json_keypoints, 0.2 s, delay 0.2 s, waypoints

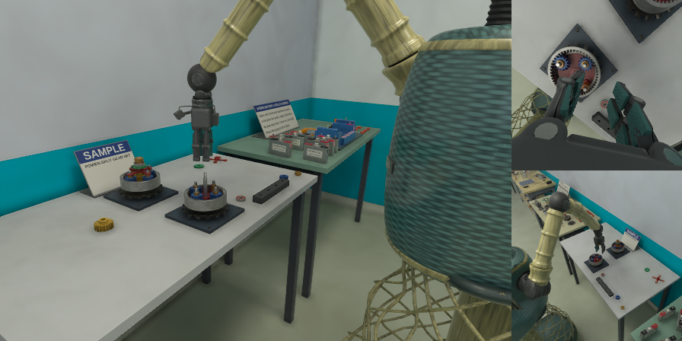R 717 -212 190, 1 0 -100, 15 -99 0, 48. Base. Camera 385 744 483, 15 -93 -33, -98 -17 3
{"arm": {"points": [716.2, -211.8, 309.9, 712.1, -178.5, 189.7, 722.1, -246.0, 190.0]}, "base": [0.0, 0.0, 0.000]}

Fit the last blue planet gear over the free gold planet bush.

{"arm": {"points": [666.4, -283.3, 316.1, 672.0, -250.6, 195.9, 662.6, -318.2, 196.4]}}
